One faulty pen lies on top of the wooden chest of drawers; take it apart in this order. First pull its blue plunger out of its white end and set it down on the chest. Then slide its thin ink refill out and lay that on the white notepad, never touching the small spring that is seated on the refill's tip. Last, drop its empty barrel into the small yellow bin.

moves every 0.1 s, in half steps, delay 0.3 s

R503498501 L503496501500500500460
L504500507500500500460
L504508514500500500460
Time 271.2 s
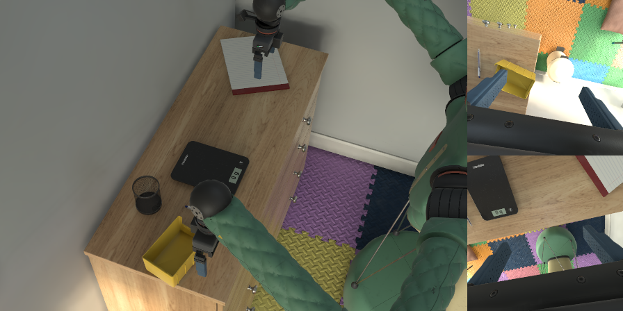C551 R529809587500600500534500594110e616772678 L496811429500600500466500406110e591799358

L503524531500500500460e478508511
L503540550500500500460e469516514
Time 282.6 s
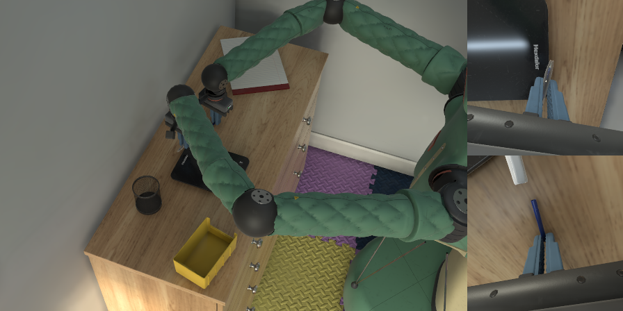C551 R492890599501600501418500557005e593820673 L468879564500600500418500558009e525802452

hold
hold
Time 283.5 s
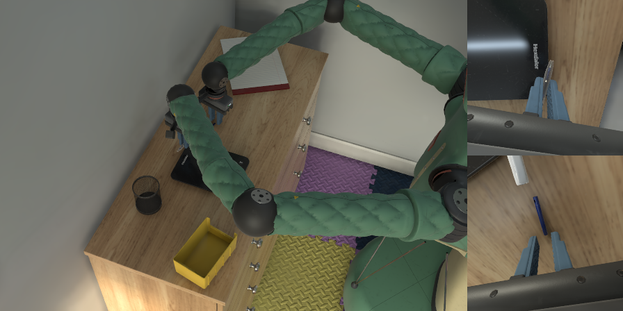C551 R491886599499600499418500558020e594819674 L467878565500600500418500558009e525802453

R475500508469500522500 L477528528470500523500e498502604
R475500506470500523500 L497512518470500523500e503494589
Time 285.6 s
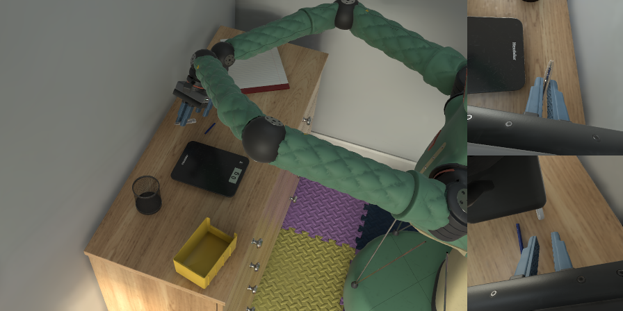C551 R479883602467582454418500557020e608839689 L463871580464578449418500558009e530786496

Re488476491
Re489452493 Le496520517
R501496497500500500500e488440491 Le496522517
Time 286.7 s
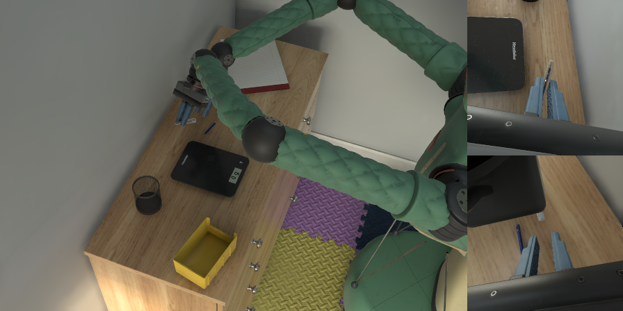C551 R479883602467582453418500557020e607814687 L463871580464578449418500558009e530786496

Re480456468
Re480464468
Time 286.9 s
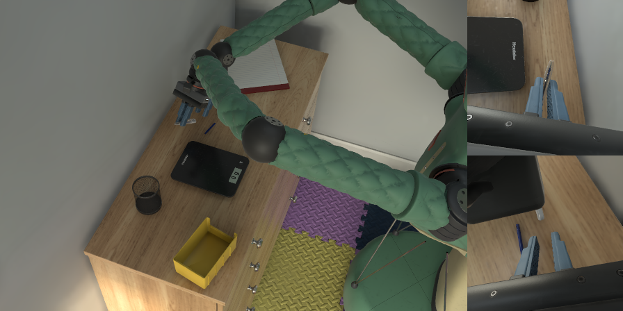C551 R479883602467582453418500557020e607807685 L463871580464578449418500558009e530786496

hold
Re484506486
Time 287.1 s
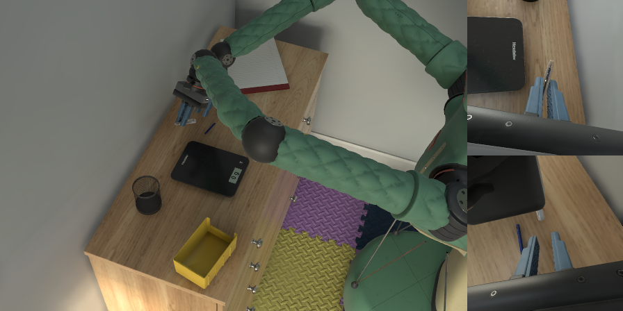C551 R479883602467582453418500557020e606800682 L463871580464578449418500558009e530786496

R502498499
hold
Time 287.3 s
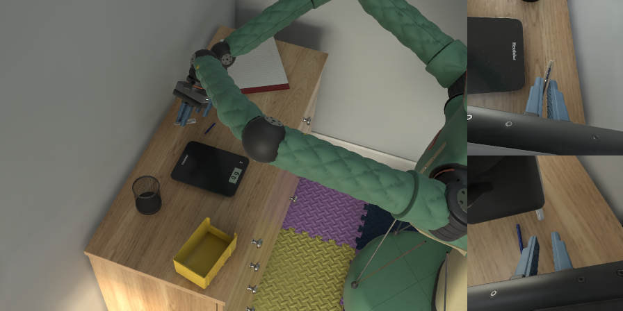C551 R479883602467582453418500557020e605794679 L463871580464578449418500558009e530786496

hold
hold
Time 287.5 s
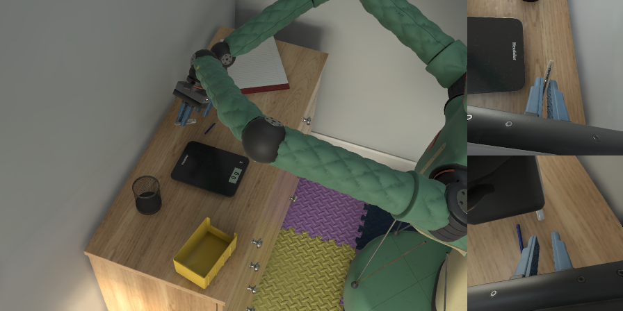C551 R479883602467582453418500557020e605793679 L463871580464578449418500558009e530786496

hold
hold
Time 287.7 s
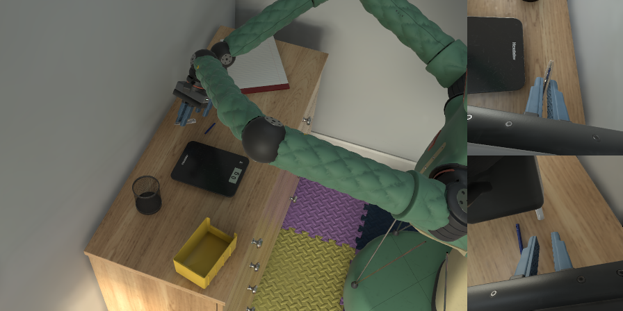C551 R479883602467582453418500557020e605792678 L463871580464578449418500558009e530786496

hold
hold
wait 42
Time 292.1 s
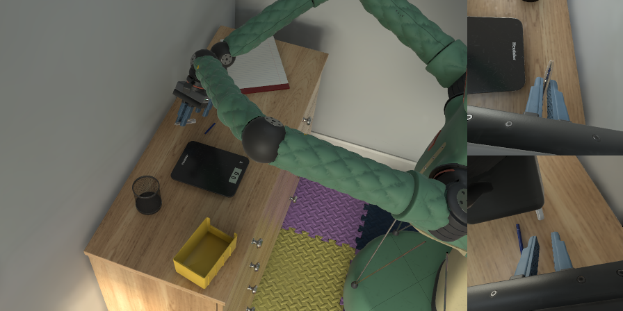C551 R479883602467582453418500557020e605792678 L463871580464578449418500558009e530786496

hold
hold
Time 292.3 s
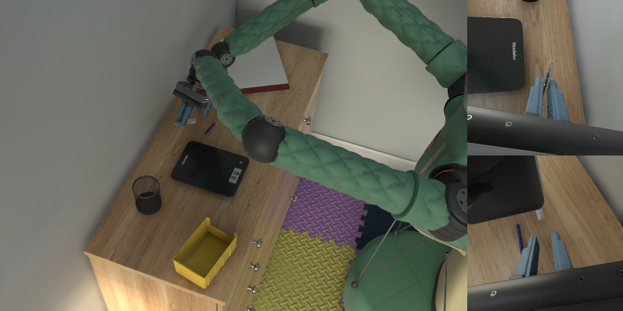C551 R479883602467582453418500557020e605792678 L463871580464578449418500558009e530786496

R500502496
R498508492502502499500e479532492
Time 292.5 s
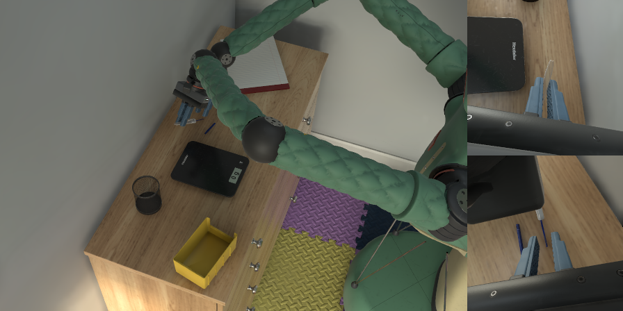C551 R479883602467582453418500557020e605792678 L463871580464578449418500558009e530786496

R497516488503504498500e475536490
R496520486503504498500e473534486
